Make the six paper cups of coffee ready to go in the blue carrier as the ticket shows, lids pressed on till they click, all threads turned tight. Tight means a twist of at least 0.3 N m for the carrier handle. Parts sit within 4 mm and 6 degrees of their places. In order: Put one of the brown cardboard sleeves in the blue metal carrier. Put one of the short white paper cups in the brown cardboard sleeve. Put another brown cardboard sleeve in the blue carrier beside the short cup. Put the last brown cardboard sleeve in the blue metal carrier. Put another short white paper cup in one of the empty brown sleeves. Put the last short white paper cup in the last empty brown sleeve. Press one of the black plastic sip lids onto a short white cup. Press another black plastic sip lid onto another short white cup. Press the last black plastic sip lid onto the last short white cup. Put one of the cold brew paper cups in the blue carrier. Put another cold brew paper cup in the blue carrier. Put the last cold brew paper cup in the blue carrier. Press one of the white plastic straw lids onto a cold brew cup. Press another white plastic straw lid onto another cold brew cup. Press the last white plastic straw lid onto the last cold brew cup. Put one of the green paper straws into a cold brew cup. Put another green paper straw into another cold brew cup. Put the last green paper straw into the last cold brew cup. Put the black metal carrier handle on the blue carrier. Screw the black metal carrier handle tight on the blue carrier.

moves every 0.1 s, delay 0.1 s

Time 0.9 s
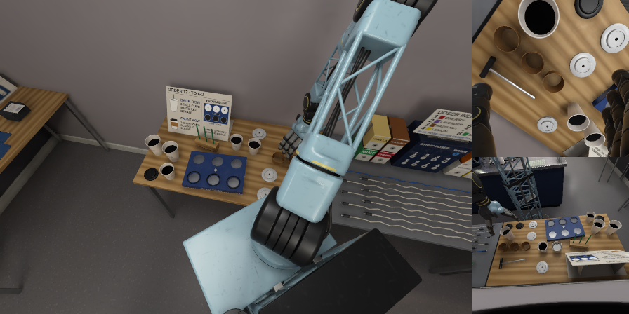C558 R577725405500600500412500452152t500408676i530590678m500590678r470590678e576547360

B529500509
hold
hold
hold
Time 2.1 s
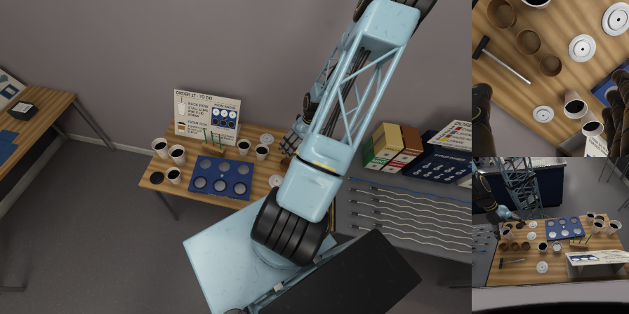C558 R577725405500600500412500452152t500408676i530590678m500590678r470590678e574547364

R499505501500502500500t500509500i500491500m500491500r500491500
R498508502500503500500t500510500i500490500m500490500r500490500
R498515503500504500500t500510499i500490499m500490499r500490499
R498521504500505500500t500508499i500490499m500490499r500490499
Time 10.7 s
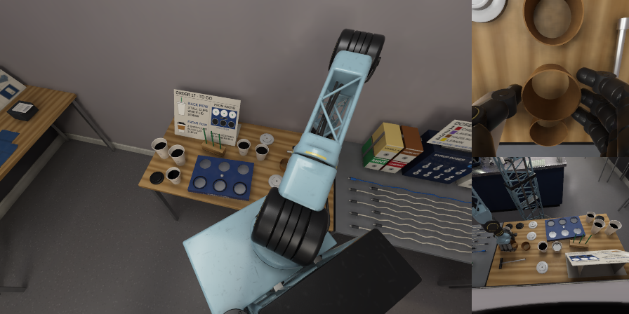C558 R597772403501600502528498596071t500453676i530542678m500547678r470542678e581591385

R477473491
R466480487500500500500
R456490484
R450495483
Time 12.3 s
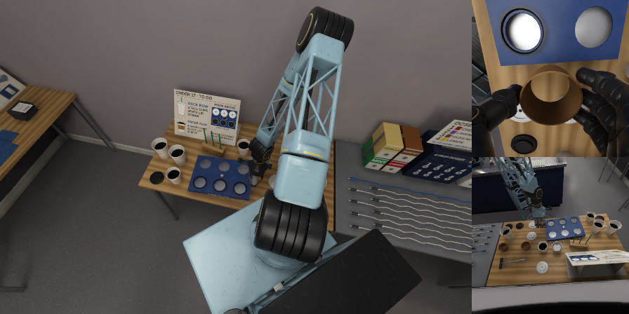C558 R522761377501600502528498596069t500453676i530542678m500546678r470542678e557582391

R457504484e475516510
R467507488
R481511493
R492513497501500501500
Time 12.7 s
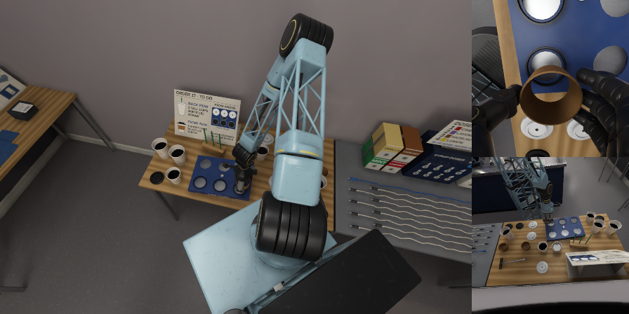C558 R506763371501600502528498596069t500453676i530542678m500546678r470542678e547587395

R498509499
hold
R500500500500500500500
hold
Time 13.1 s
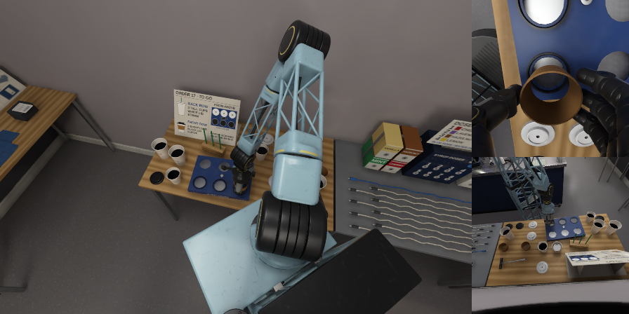C558 R505766371500600503528497596069t500453676i530542678m500546678r470542678e547593397

hold
R497504499
R494509499501500500500
R494516499
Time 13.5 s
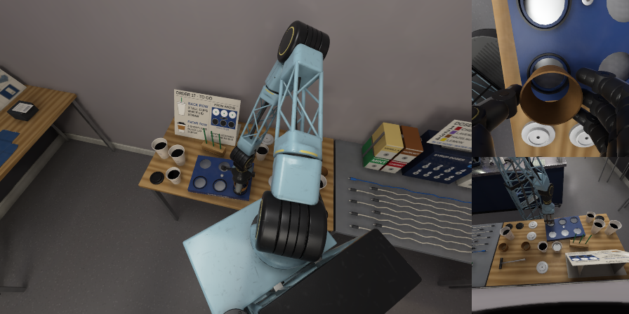C558 R504767371500600503528497596069t500453676i530542678m500546678r470542678e547593397

R497519500
R500517500
R500512499t500503500m500496500
R500506499t500501500m500499500
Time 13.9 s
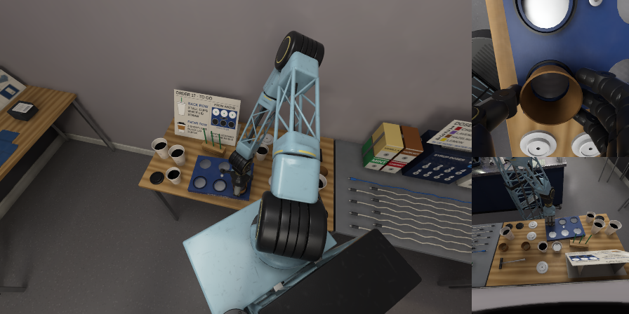C558 R503774371500600503528497596069t500453676i530542678m500546678r470542678e546601399

R500503500t500499500m500501500
Ri500501500r500501500
Rt500499500i500502500m500501500r500502500
Rt500498500m500501500
Rt500496500i500504500m500503500r500504500
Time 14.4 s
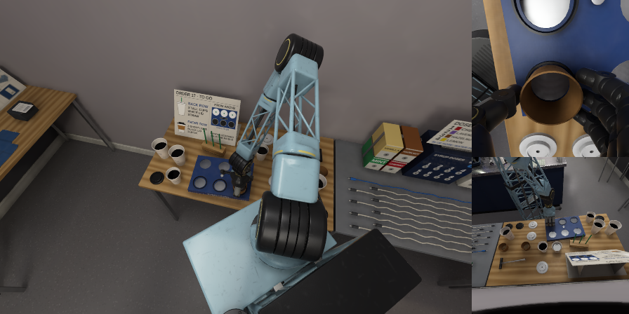C558 R503775371500600503528497596072t500452676i530542678m500547678r470542678e547603399

Rt500493500i500509500m500506500r500509500
Rt500491500i500511500m500509500r500511500
Rt500494500i500509500m500506500r500509500
Rt500496500m500502500
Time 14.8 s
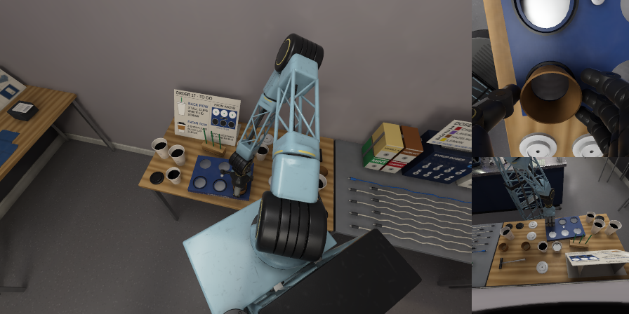C558 R503775371500600503528497596086t500445676i530552678m500554678r470552678e547603399

R500498500
R500491500e502492498
R500482500e501482496
R500473500e498470494
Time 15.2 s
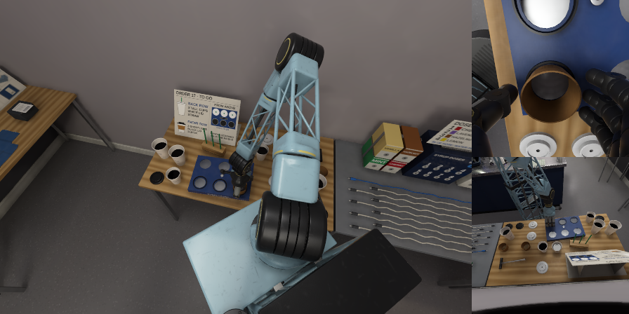C558 R503774371500600503528497596089t500443676i530555678m500555678r470555678e547602399

R501471502e496466492
R505477510e496468492
R512486520499500500500e496472493
R519493533e494475493
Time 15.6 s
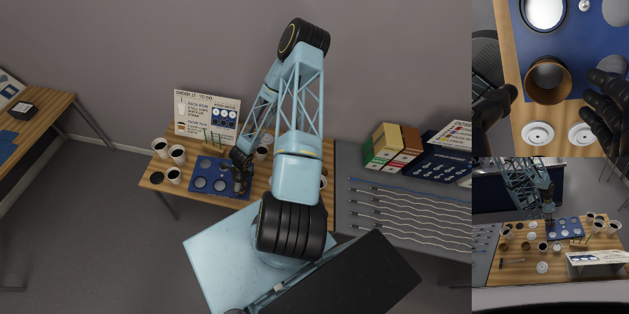C558 R504763372500600504528496596089t500443676i530555678m500555678r470555678e546589396

R524495542e489475493
R527496547e482476494
R528494549e473478495
R529495550499500499500e463482496
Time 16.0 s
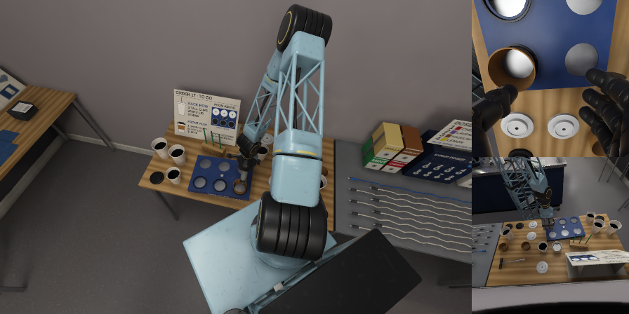C558 R514761390500600503528497596089t500443676i530555678m500555678r470555678e540578393

R529495549e452488497
R527495550e444495498
R527494549e444502499
R528494548e453510501
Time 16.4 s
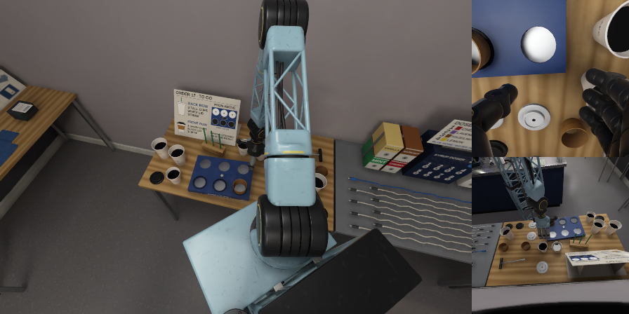C558 R526759410500600502528498596089t500443676i530555678m500555678r470555678e519575393

R526496546500500500500e465513502
R522501537e480517504
R516506527e492517505
R509511515e500515506
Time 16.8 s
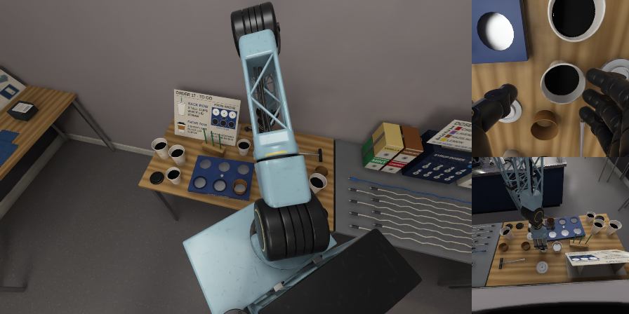C558 R536758426499600501528499596089t500443676i530555678m500555678r470555678e509581394

R504512507e503512505
Re503507503
R500503500
hold
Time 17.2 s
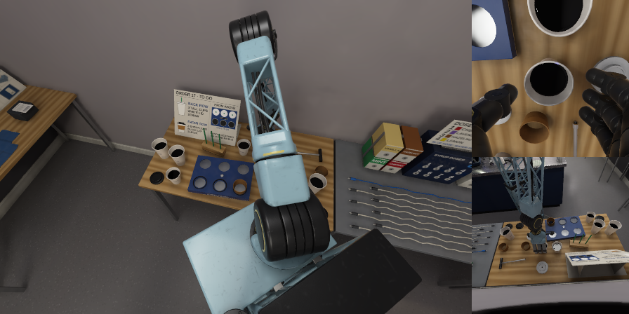C558 R537762429500600501528499596089t500443676i530555678m500555678r470555678e510585395

R500500499
hold
R500506500
R500515499
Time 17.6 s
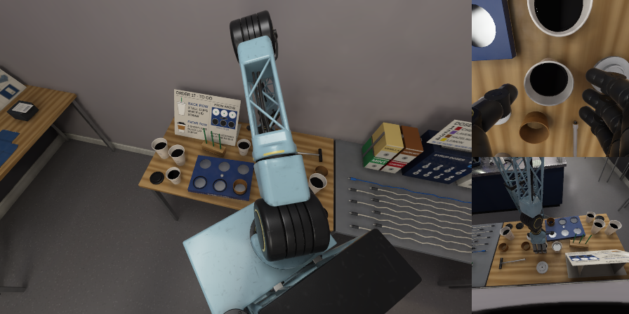C558 R537762429500600501528499596089t500443676i530555678m500555678r470555678e510585395

R500521499
R500519499t500501500i500499500r500499500
R500512500t500504500i500496500m500496500r500496500
R500507500t500507500i500493500m500493500r500493500
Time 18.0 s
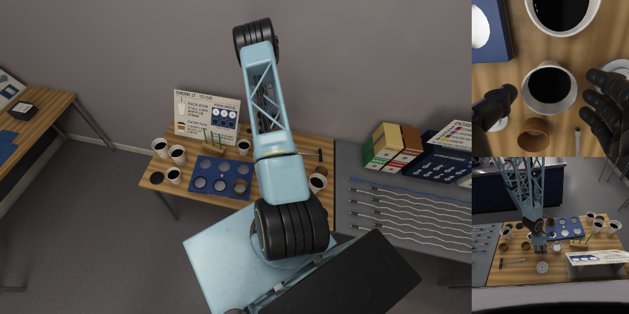C558 R537769429500600501528499596089t500443676i530555678m500555678r470555678e512592398

Rt500510500i500490500m500490500r500490500
Rt500512500i500489500m500489500r500489500
Rt500512500i500488500m500488500r500488500
Rt500498500i500488500m500500499r500488500
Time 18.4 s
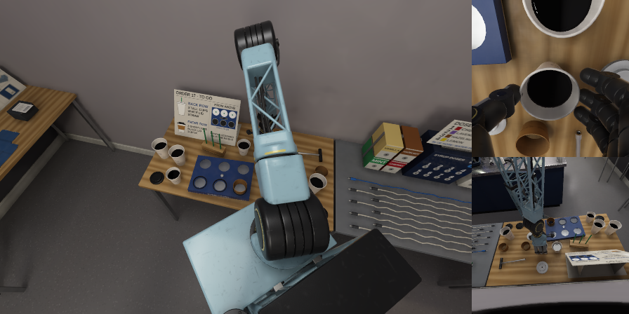C558 R537771429500600501528499596072t500451676i530545678m500546678r470545678e513592398

Rt500501500i500501500m500498500r500501500
Rt500503499i500504500m500497499r500504500
Rt500505499
Rt500507499i500500499m500495499r500500499
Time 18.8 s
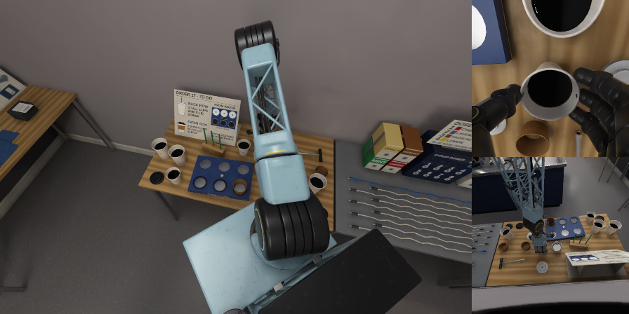C558 R537771429500600501528499596071t500452676i530541678m500546678r470541678e513592398

hold
R500498500t500505500
R500495499
R500490499m500494500
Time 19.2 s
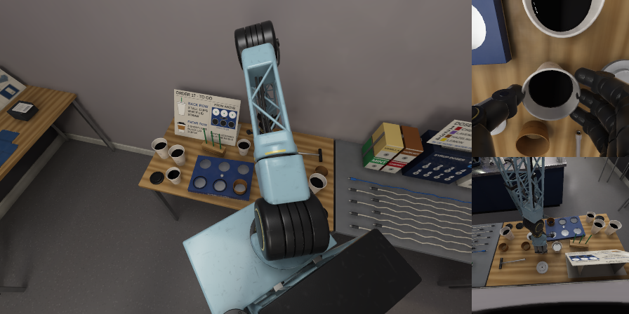C558 R537770429500600501528499596069t500454676i530540677m500546678r470540677e513592398

R500483500
R500480500
R500482500
R500488500
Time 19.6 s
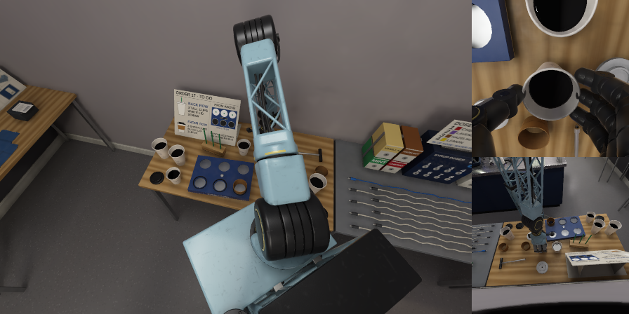C558 R537764429500600502528498596068t500454676i530540677m500546679r470540677e512586396

R500494500
hold
hold
hold
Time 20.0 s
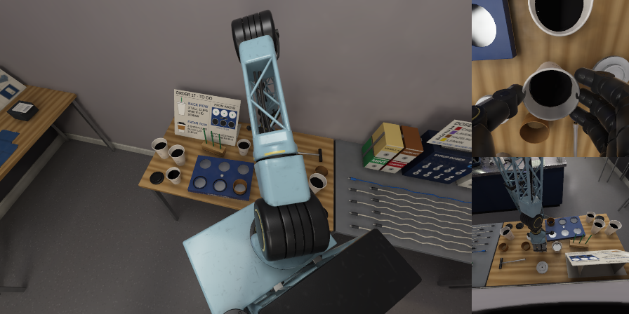C558 R538762429500600501528499596068t500454676i530540677m500546679r470540677e511585395

hold
hold
hold
hold
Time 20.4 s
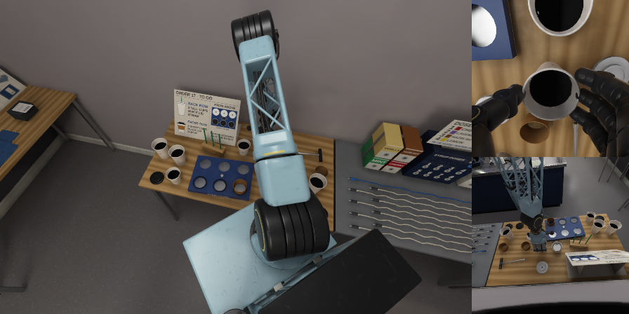C558 R537762429500600501528499596068t500454676i530540677m500546679r470540677e511585395

hold
hold
R500494499
R499489497
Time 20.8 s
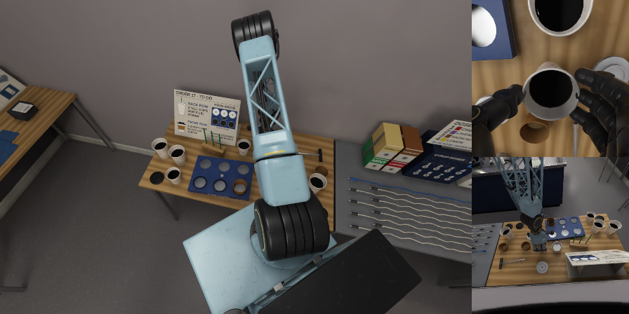C558 R537762429500600501528499596068t500454676i530540677m500546679r470540677e511584395

R496484492
R492483485
R487484474
R483485465
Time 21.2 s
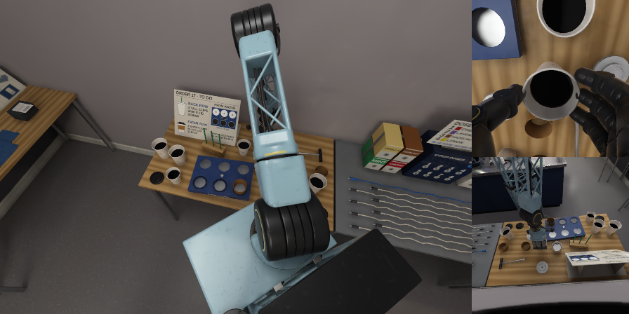C558 R535756425500600502528498596068t500454676i530540677m500546679r470540677e511576392

R479485456
R476484452
R475484449500500500500
R475484448
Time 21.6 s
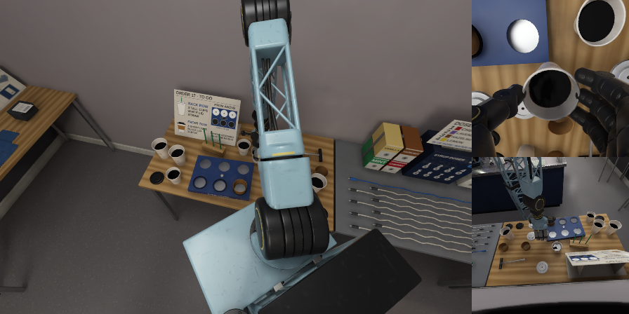C558 R527751410500600502528498596068t500455676i530540677m500546679r470540677e517567389

R475484448
R475484449
R475485451e530493493
R476486454e523496495
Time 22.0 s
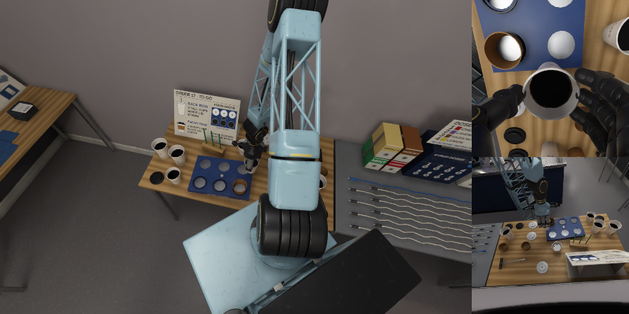C558 R517744389501600503528497596068t500455676i530540677m500546679r470540677e534560385

R481490460e516501498
R484496468e510507503
R489507478500500500500e509517509
R493514487e509523512
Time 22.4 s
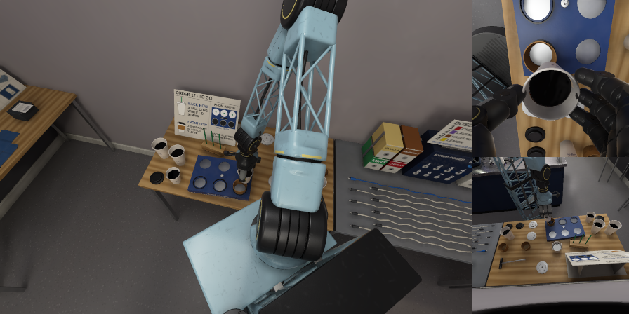C558 R509740373501600503528497596068t500455676i530540677m500546679r470540677e542560384

R497516493e508523511
R498513497e506518508
R499508498e504510504
R500503500500500501500e502504501
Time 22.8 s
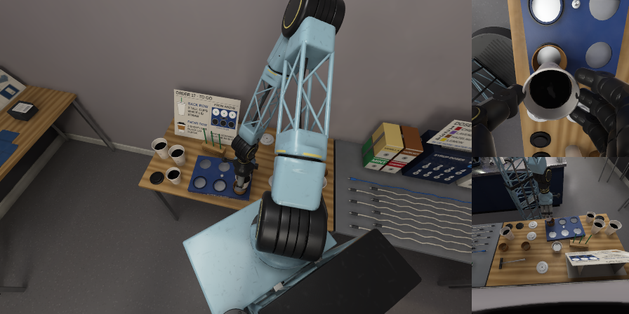C558 R506746369501600503528497596068t500455676i530540677m500546679r470540677e545570389

Re501499499
hold
hold
hold
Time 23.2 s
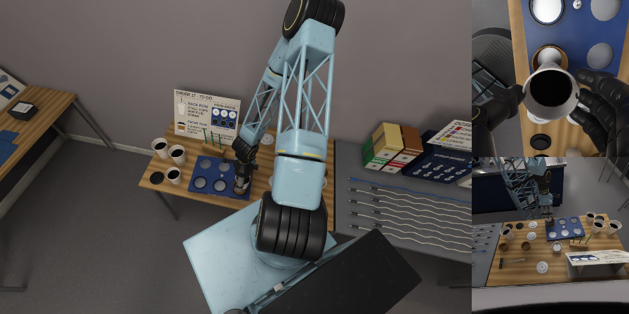C558 R506746370500600503528497596068t500455676i530540677m500546679r470540677e545570389

hold
hold
hold
hold
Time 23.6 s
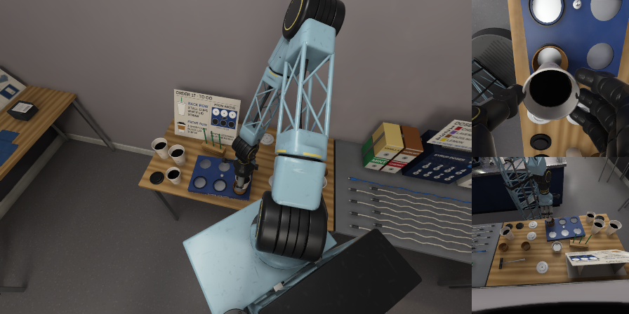C558 R507746370500600503528497596068t500455676i530540677m500546679r470540677e545570388

hold
hold
hold
R495502501
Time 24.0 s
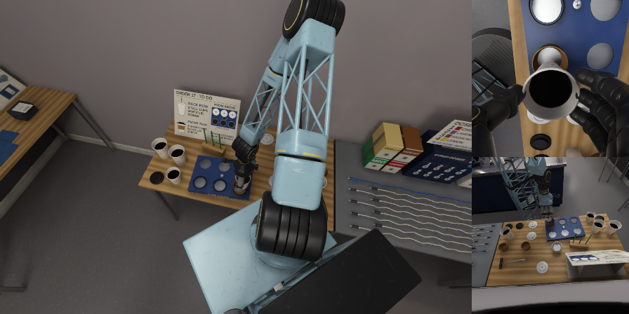C558 R507746370500600503528497596068t500455676i530540677m500546679r470540677e545570388

R491506502
R489513502
R492520502
R496527501
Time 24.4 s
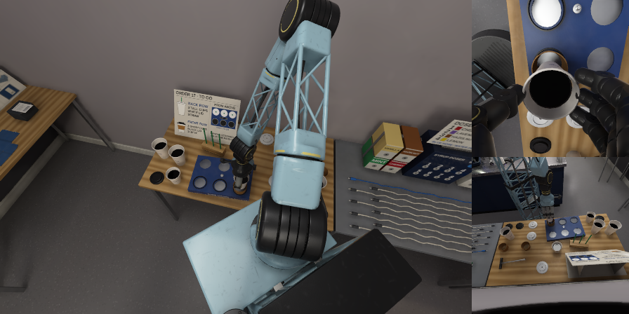C558 R504749370500600503528497596068t500455676i530540677m500546679r470540677e543573390

R500532500e508538514
R500532499e510541512
R500529500e509535510
R500521500e505526506
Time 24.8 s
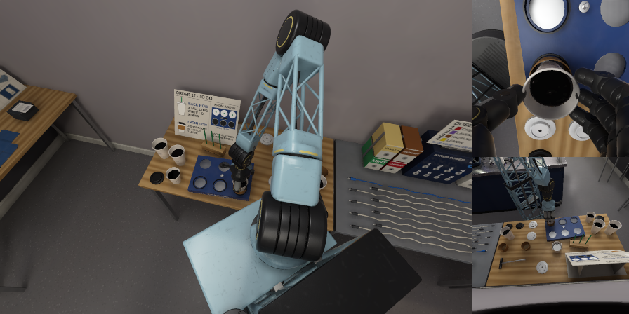C558 R503761370500600502528498596068t500455676i530540677m500546679r470540677e545587395

R500514500t500502499m500496499e504517504
R500507500t500501500m500499500e503509502
R500503499t500499500m500501500e502504501
Ri500501500r500501500e501501500
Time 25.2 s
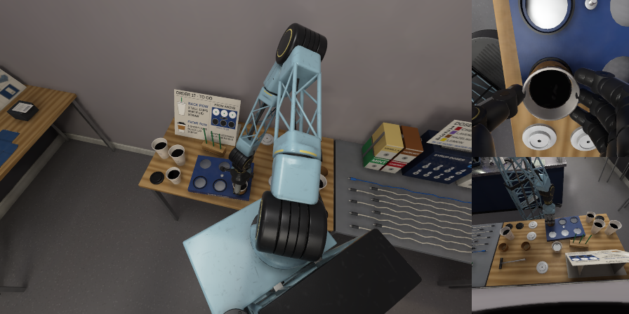C558 R503768371500600502528498596068t500454676i530540677m500546678r470540677e546595398

Rt500499500i500502500m500501500r500502500
Rt500498500m500501500
Rt500496500i500504500m500503500r500504500
Rt500493500i500509500m500507500r500509500
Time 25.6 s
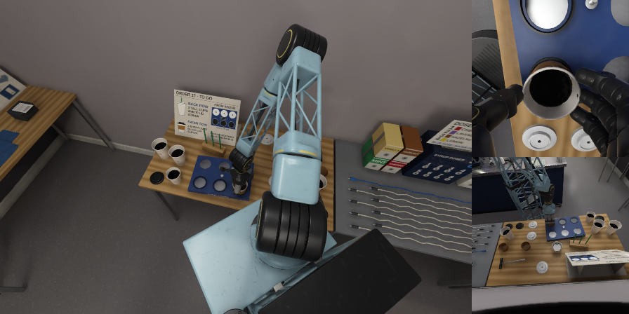C558 R503768370500600503528497596072t500453676i530541677m500548679r470541677e546596398

R500500500t500491500i500512501m500510500r500512501
Ri500511501m500507500r500511501
Rm500503499
R500498500m500499500
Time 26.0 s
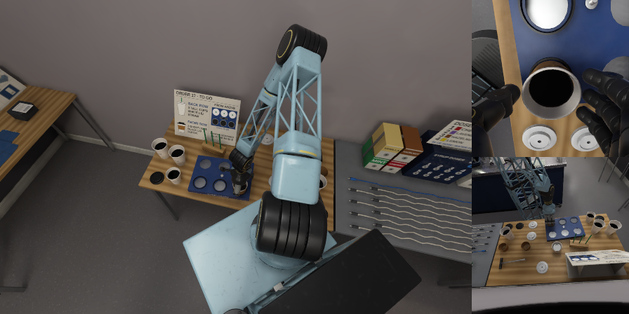C558 R503768370500600503528497596089t500445676i530553678m500557679r470553678e546596398

R500491500m500498500
R500483500t500499500
R500478500500497500500
R501478500500492499500e490473493
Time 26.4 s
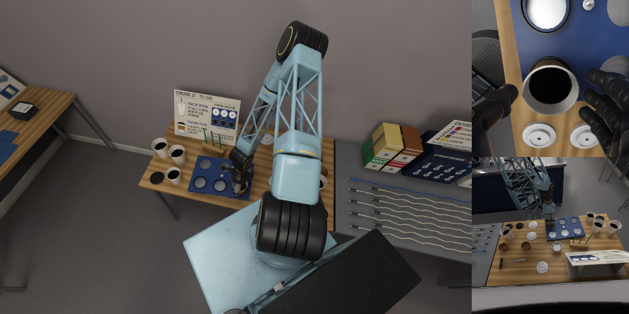C558 R503765371500600503528497596089t500444676i530555678m500556679r470555678e546592397

R505483504500487499500e489474493
R511489507500483500500e490477493
R519496511499481500500e493484494
R525501513499480500500e497489496
